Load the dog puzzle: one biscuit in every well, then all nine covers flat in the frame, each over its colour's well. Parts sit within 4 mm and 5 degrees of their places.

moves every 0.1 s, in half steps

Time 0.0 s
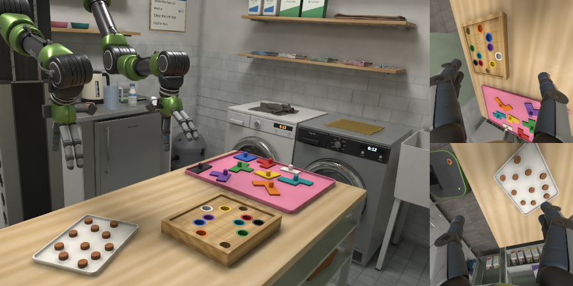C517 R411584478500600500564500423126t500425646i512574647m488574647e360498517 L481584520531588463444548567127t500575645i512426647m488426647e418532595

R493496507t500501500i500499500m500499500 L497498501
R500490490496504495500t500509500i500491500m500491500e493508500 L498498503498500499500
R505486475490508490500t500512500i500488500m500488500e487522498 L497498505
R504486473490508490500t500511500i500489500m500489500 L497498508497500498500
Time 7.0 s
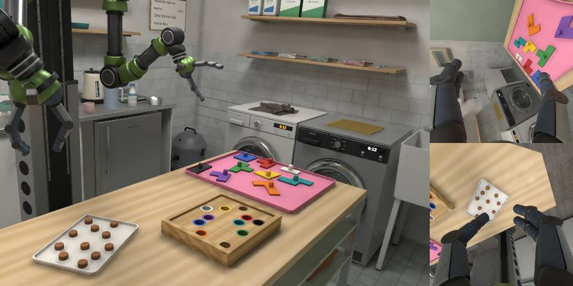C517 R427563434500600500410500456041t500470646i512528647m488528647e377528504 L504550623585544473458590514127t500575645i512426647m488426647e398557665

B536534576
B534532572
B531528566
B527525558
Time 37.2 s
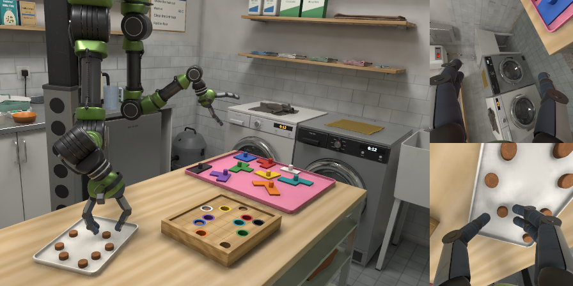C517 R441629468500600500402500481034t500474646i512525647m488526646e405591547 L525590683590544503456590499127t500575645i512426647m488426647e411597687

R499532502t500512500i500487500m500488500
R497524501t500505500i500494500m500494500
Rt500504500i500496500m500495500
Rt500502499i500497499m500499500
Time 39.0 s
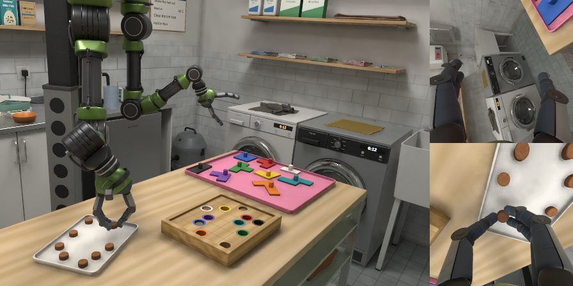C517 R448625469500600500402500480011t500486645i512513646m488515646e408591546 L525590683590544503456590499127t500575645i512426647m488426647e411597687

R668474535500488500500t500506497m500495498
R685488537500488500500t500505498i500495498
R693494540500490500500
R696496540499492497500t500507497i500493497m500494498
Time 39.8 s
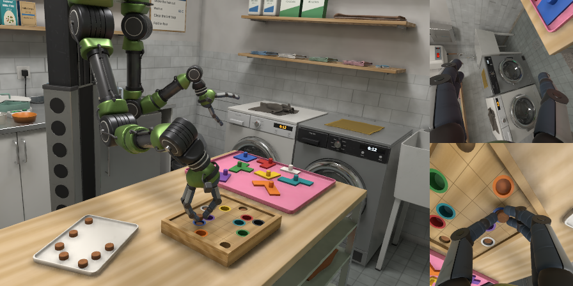C517 R505622480500600501404500471011t500486644i512512646m488515646e433581538 L525590683590544503456590499127t500575645i512426647m488426647e411597687

R683498538t500508497
R668498535498502499500
R641498531
R612500524499504497500t500507498i500493498
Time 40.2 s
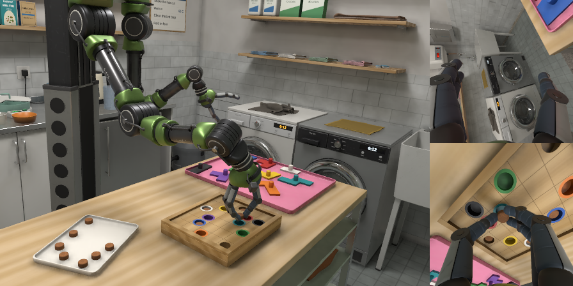C517 R533622485499600501404499472011t500486644i512513646m488515646e450570535 L526590683590544503456590499127t500575645i512426647m488426647e411597687

R578510517i500494498
R549518510m500494498
R525518505t500506497
R511514502t500505498i500495498m500495498
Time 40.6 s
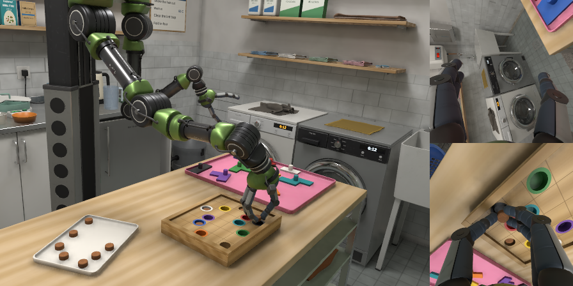C517 R543624487500600501404500473011t500486645i512513646m488515646e457562534 L525590683590544503456590499127t500575645i512426647m488426647e411597687

hold
R499504502
Rt500506498
Rt500507497i500494498
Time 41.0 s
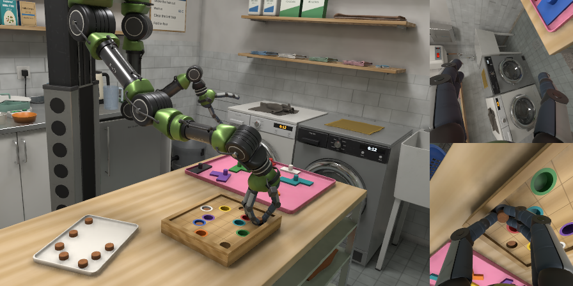C517 R544625487501600500404501473011t500486645i512512646m488515646e457562534 L525590683590544503456590499127t500575645i512426647m488426647e411597687

Rm500494498
hold
Ri500493498
Rt500508498m500493498
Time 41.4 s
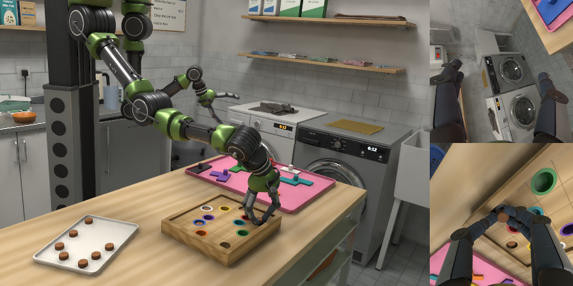C517 R544626487501600500404501473011t500486644i512513646m488515646e457562534 L525590683590544503456590499127t500575645i512426647m488426647e411597687

Rt500508497i500493497
hold
Rt500506498i500495498m500495498
Rt500502499i500498499m500498499
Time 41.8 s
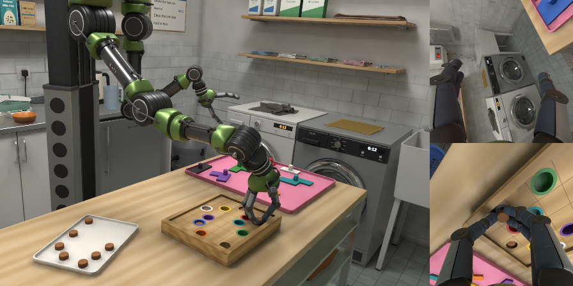C517 R544626487501600500404501473011t500486645i512512646m488515646e457562534 L525590683590544503456590499127t500575645i512426647m488426647e411597687

Rt500499500i500501500m500501500
Rt500498500i500502500m500502500
R497496501t500497500i500503500m500503500
R497492501t500496500i500504500m500504500
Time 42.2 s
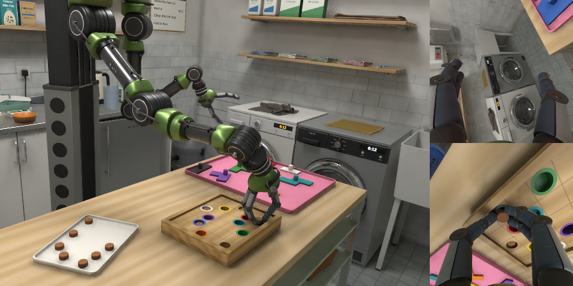C517 R544626487501600500404501473015t500483645i512514646m488518646e457562534 L525590683590544503456590499127t500575645i512426647m488426647e411597687

R497484501t500488500i500515500m500513500
R497476501t500488500m500510500
R493470500t500487500
R474474492t500490501
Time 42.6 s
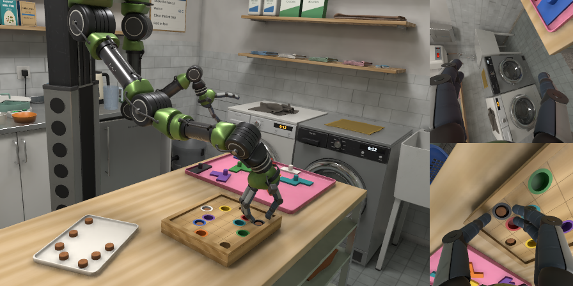C517 R544623487501600500404501473039t500472645i512528646m488528646e457562534 L525590683590544503456590499127t500575645i512426647m488426647e411597687

R445484482499498502500t500497501
R402490467t500501501
R363494452500496500500
R332496441 L496498502
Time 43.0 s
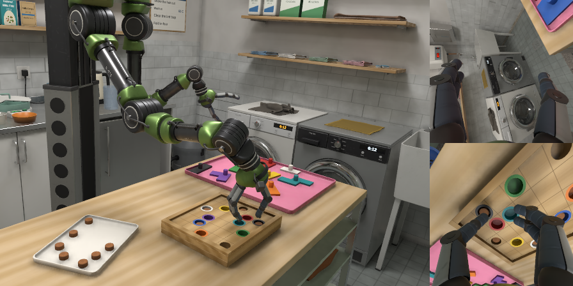C517 R532621482500600500404500472043t500469646i512529646m488528646e449569534 L526590683590544503456590499127t500575645i512426647m488426647e411597687

R314498435500498500500
R308498434
R306498433
R306498433501502503500
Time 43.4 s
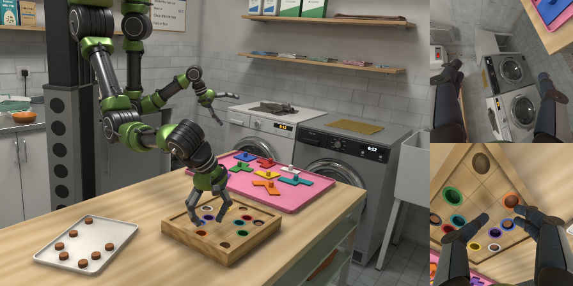C517 R503621472501600500404501471042t500470646i512529646m488529646e433579534 L525590683590544503456590499127t500575645i512426647m488426647e411597687

R305498431501504503500
R305498431501506503500
R305498431499508502500
R306498433500508500500
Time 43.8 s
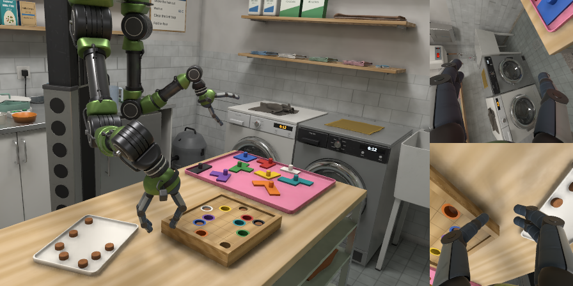C517 R473621461500600500404500474042t500470646i512529646m488529646e420583533 L525590683590544503456590499127t500575645i512426647m488426647e411597687

R308498434500508500500
R312498434499508502500
R320502437499510502500
R339512445
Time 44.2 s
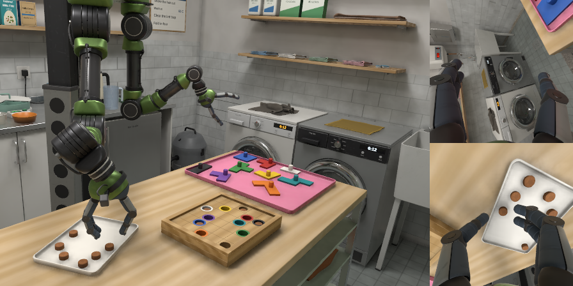C517 R444621450501600499402501478042t500470646i512529646m488529646e409583529 L525590683590544503456590499127t500575645i512426647m488426647e411597687

R364524455501506503500
R397532466499504502500
R428534477499504502500
R456528487
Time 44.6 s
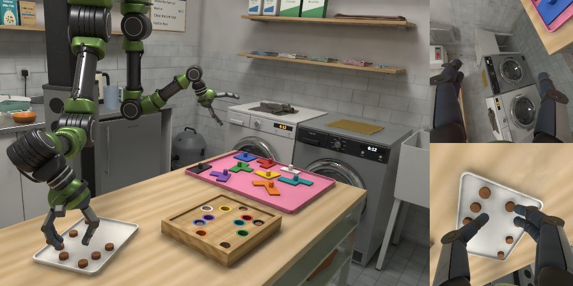C517 R426626443500600500402500481042t500470646i512529646m488529646e402581526 L525590683590544503456590499127t500575645i512426647m488426647e411597687

hold
R488508499
R494502501500500500500
hold
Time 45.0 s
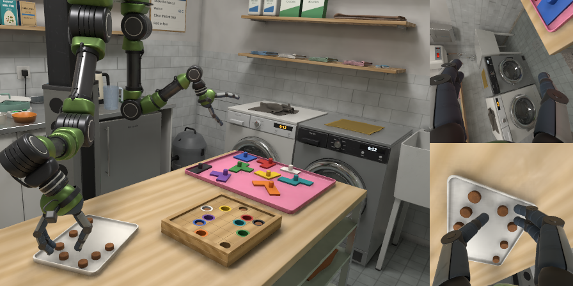C517 R423628442500600499402500482042t500470646i512529646m488529646e401581525 L525590683590544503456590499127t500575645i512426647m488426647e411597687

hold
hold
R497514501500510500500t500509500i500492501m500493501
R498530499501518498500t500513500i500489501m500489501
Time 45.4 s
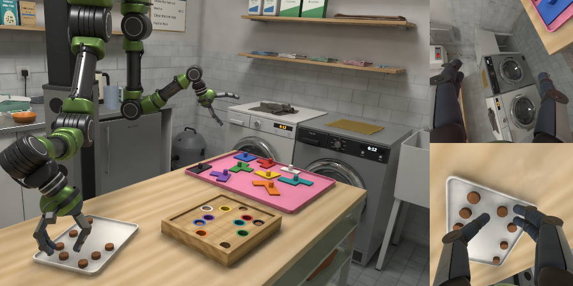C517 R423629442500600500401500484035t500474646i512526647m488526647e401581525 L525590683590544503456590499127t500575645i512426647m488426647e411597687

R497534501501518498500t500513499i500488500m500488500
R499526502t500504499i500497499m500497499
Rt500513495i500489496m500489496
Rt500503499i500497499m500497499
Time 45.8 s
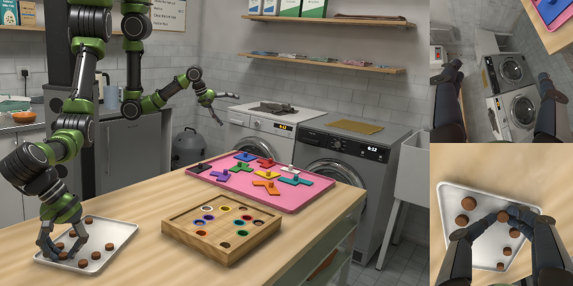C517 R423633442501600500400501490013t500486644i512515645m488516645e401581526 L525590683590544503456590499127t500575645i512426647m488426647e411597687

Rt500512495i500490497m500490497
Rt500520490i500484494m500481493
Rt500525487i500481492m500478491
Rt500522488i500483492
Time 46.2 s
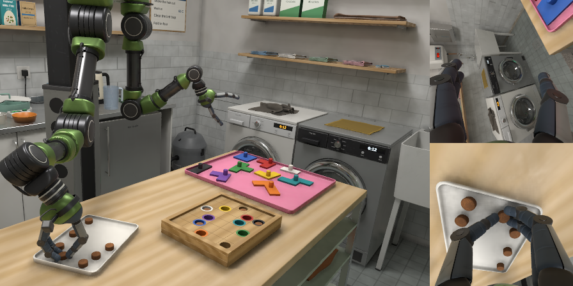C517 R423633442500600500400500490008t500488643i512513645m488515645e401581526 L525590683590544503456590499127t500575645i512426647m488426647e411597687

Rt500520490i500485494m500480492
Rt500518491i500486494m500481492
R499500502500500500500m500481493
Rt500517492i500487495m500482493
R499490502t500516492
R502476504t500516493
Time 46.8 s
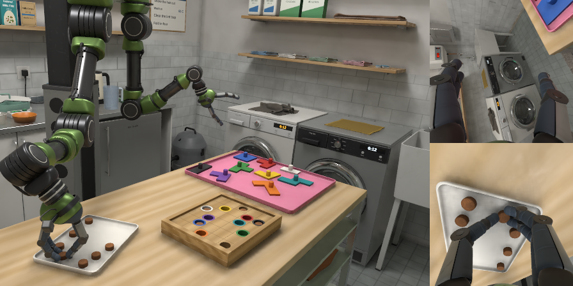C517 R423633442500600500400500490009t500488643i512513645m488515645e401581526 L525590683590544503456590499127t500575645i512426647m488426647e411597687

R522450507500498500500t500513494i500489495m500484494
R548430516500496500500t500509497i500493497m500488496
R588434527500492500500
R627450538500488500500t500509497
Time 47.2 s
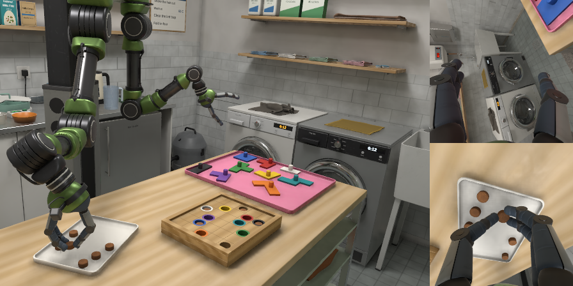C517 R429625443500600500401500489010t500487644i512513645m488515646e403581526 L525590683590544503456590499127t500575645i512426647m488426647e411597687

R657472547500484500500i500494498m500489496
R674486551500482500500t500509496m500490496
R682494552500482500500i500495498
R684496553500484500500t500508497m500491497
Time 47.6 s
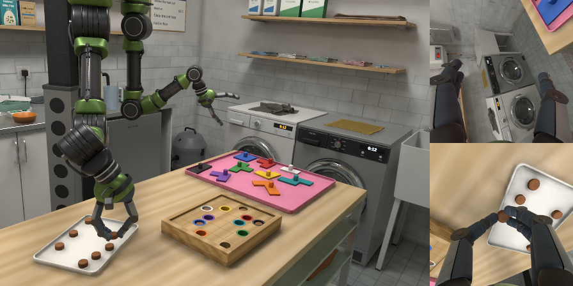C517 R454622450499600500402499480010t500487644i512513645m488515646e413581528 L525590683590544503456590499127t500575645i512426647m488426647e411597687

R686498555499484497500
R686496555499486497500i500494498m500490496
R687498553499486497500t500510496i500493498m500488496
R687498553499488497500t500512495i500492497m500487495
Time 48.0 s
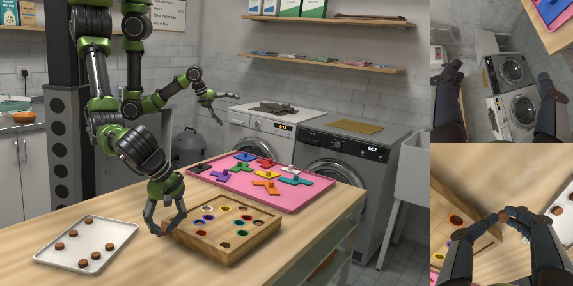C517 R483622458500600500404500472010t500487644i512513645m488515646e426578528 L525590683590544503456590499127t500575645i512426647m488426647e411597687

R684498553498490499500i500491497
R680496553498490499500
R667496549i500492497
R648496546501494498500
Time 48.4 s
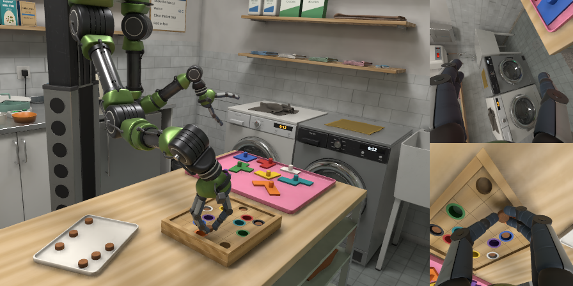C517 R512622466499600500406499467010t500487644i512513645m488515646e440570527 L525590683590544503456590499127t500575645i512426647m488426647e411597687

R620498537t500511496i500493497m500488495
R592502529499496497500
R561510520
R539518514t500508497i500495498m500490496
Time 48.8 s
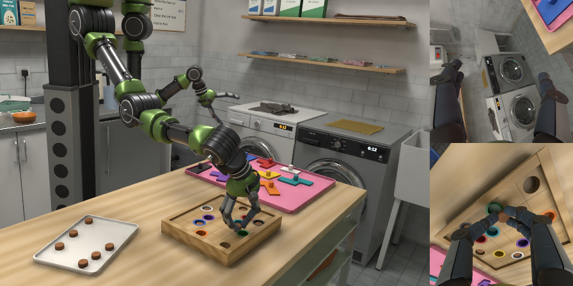C517 R529623471500600500406500465010t500487644i512513645m488515646e451561525 L525590683590544503456590499127t500575645i512426647m488426647e411597687

R519518508t500506498i500497499m500492497
R508512506
R501506503t500506498
hold
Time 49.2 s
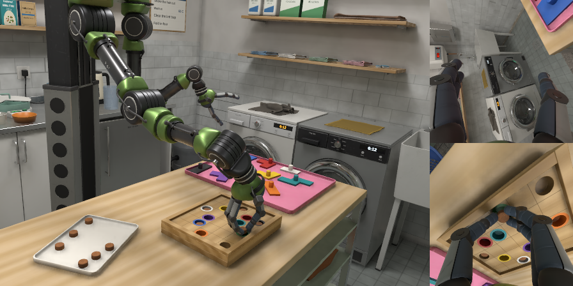C517 R531625471500600500406500465011t500486644i512513645m488515646e453559525 L525590683590544503456590499127t500575645i512426647m488426647e411597687

hold
hold
R498498503
hold
Rt500505498i500497499m500493498
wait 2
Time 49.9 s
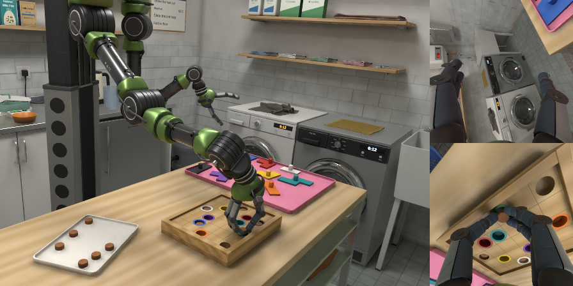C517 R531626471501600500406501465011t500486644i512513645m488515646e453559525 L525590683590544503456590499127t500575645i512426647m488426647e411597687

hold
hold
R498496503
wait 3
Rt500503499i500499499m500496499
R501498503t500499500i500499500m500499500
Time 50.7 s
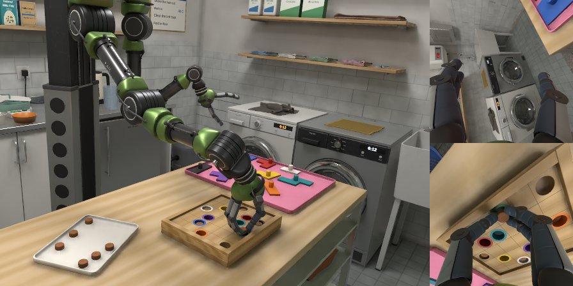C517 R531625472500600500406500465011t500486644i512513645m488515646e453559525 L525590683590544503456590499127t500575645i512426647m488426647e411597687

Rt500498500i500501500m500501500
R501496503t500497500i500503500m500503500
R499492502t500497500i500505500m500504500
R499488502t500492500i500510500m500509500
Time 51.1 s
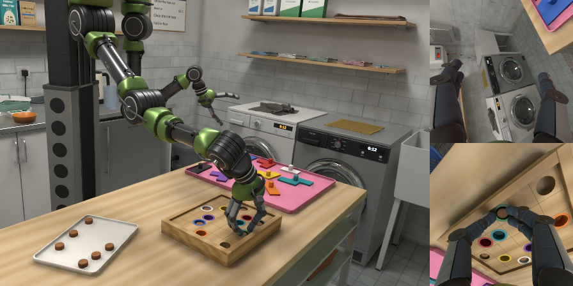C517 R532625472500600500406500465019t500482645i512517645m488519646e453559525 L525590683590544503456590499127t500575645i512426647m488426647e411597687

R497478501493498495500t500488501i500512501m500511500
R494472498487496491500i500510501
R484472484483486486500t500493501
R471478465480474486500
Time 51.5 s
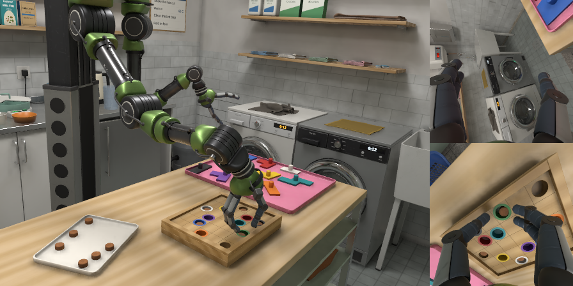C517 R531622471504600495407502462039t500471645i512527646m488528646e450563527 L525590683590544503456590499127t500575645i512426647m488426647e411597687

R450486434476452489500i500502500
R435494411474434492500
R417498395472418495500
R408498393470408498500
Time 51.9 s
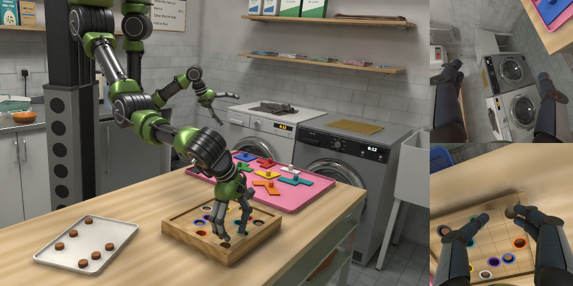C517 R521621456513598483427498432042t500470646i512529646m488529646e446561522 L525590683590544503456590499127t500575645i512426647m488426647e411597687

R400496398466404501500
R396496407463402504500
R391496418462402510500
R387496428462404513500
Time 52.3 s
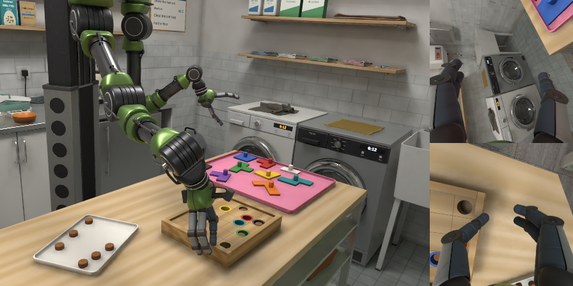C517 R505621441522594473471480406042t500470646i512529646m488529646e442555512 L525590683590544503456590499127t500575645i512426647m488426647e411597687

R382496439463404518500
R381496447465404522500
R376496458467404526500
R373498469468404529500
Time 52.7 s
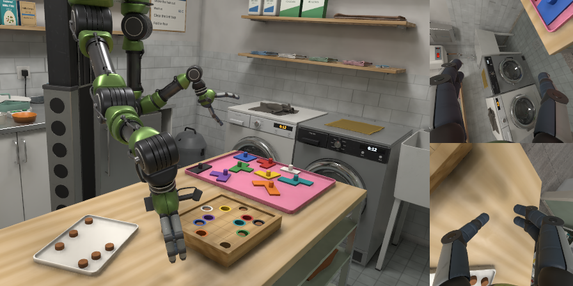C517 R487621432527591469522462410042t500470646i512529646m488529646e436556509 L525590683590544503456590499127t500575645i512426647m488426647e411597687

R368498480467406531500
R365498488467406531500
R362496500472406534500
R360496510480408540500
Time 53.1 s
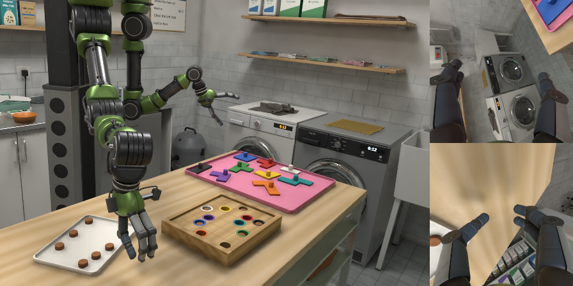C517 R466621429529590468568457441042t500470646i512529646m488529646e428566515 L525590683590544503456590499127t500575645i512426647m488426647e411597687

R359498518491408545500
R362502524502412550500
R374514528513418548500
R390524529520430545500
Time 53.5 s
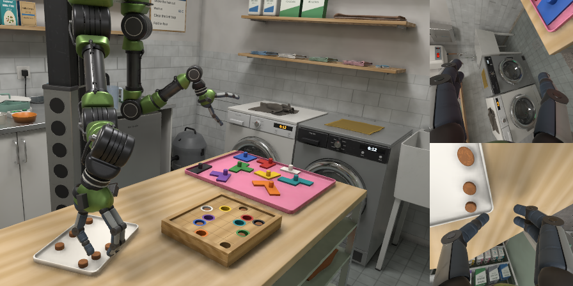C517 R448622432520595478593474475042t500470646i512529646m488529646e421573520 L525590683590544503456590499127t500575645i512426647m488426647e411597687

R414532526523444537500
R438534520522460532500
R461526514522474525500
R480516508518486520500
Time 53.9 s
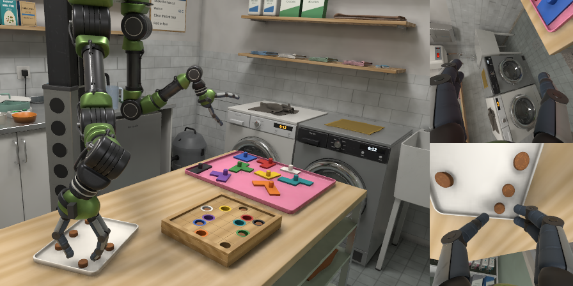C517 R436627436505600495600495499042t500470646i512529646m488529646e420574520 L525590683590544503456590499127t500575645i512426647m488426647e411597687

R492506504513494513500
R495502504509498508500
hold
hold
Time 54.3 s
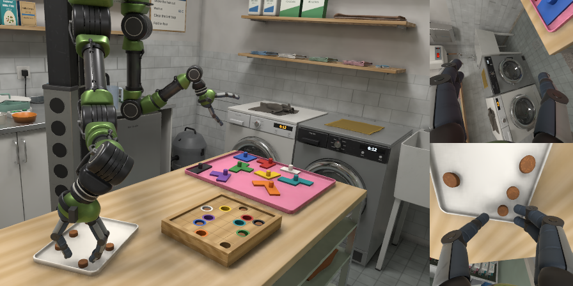C517 R435628436500600500600500501042t500470646i512529646m488529646e422571517 L525590683590544503456590499127t500575645i512426647m488426647e411597687

hold
R499498502
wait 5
R499514504498500499500t500509499i500492500m500492500
R501528506t500513499i500489500m500488500
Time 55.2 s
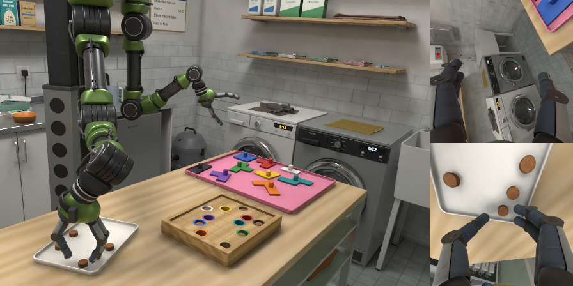C517 R435628436500600500600500501042t500470646i512529646m488529646e422571517 L525590683590544503456590499127t500575645i512426647m488426647e411597687

R501532506t500512500i500488500m500488500
R499524504t500502500i500498500m500498500
Rt500512496i500491497m500491497
R498506503t500502500i500498500m500499500
